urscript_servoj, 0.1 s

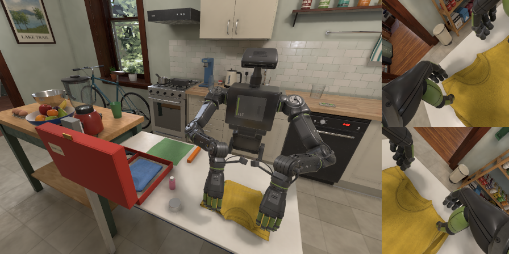R joints 62 10 -55 71 37 -79 36, 607 -26 867, -13 1 -99, 97 18 -13, 47, tips 15 16 124, 21 78 125, 4 78 125, -13 78 122, -28 80 109. L joints 57 27 -50 81 44 -78 28, 600 152 864, -13 0 -99, -97 18 13, 46, tips 15 -16 124, 21 -77 125, 4 -77 125, -12 -78 122, -28 -80 109. Torso joints 393. Base. Camera 1110 73 1469, -81 -37 -45, -41 91 1
servoj([1.0789, 0.1798, -0.9672, 1.2356, 0.6450, -1.3874, 0.6346]) # right
rq_move(131) # right
set_thumb([0.015, 0.016, 0.124]) # right
set_index([0.021, 0.078, 0.125]) # right
set_middle([0.004, 0.078, 0.125]) # right
set_ring([-0.013, 0.078, 0.122]) # right
set_little([-0.028, 0.080, 0.109]) # right
servoj([0.9991, 0.4751, -0.8771, 1.4081, 0.7670, -1.3694, 0.4927]) # left
rq_move(132) # left
set_thumb([0.015, -0.016, 0.124]) # left
set_index([0.021, -0.077, 0.125]) # left
set_middle([0.004, -0.077, 0.125]) # left
set_ring([-0.012, -0.078, 0.122]) # left
set_little([-0.028, -0.080, 0.109]) # left
set_torso([0.393])
set_base([0.000, 0.000, 0.0000])

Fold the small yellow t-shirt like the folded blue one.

servoj([1.0732, 0.1665, -0.9700, 1.2046, 0.6448, -1.3742, 0.6260]) # right
rq_move(130) # right
set_thumb([0.015, 0.016, 0.125]) # right
set_index([0.021, 0.078, 0.126]) # right
set_middle([0.005, 0.078, 0.125]) # right
set_ring([-0.013, 0.078, 0.121]) # right
set_little([-0.027, 0.080, 0.109]) # right
servoj([0.9964, 0.4609, -0.8840, 1.3790, 0.7675, -1.3665, 0.4843]) # left
set_middle([0.004, -0.078, 0.125]) # left
set_base([0.000, 0.000, 0.0002])
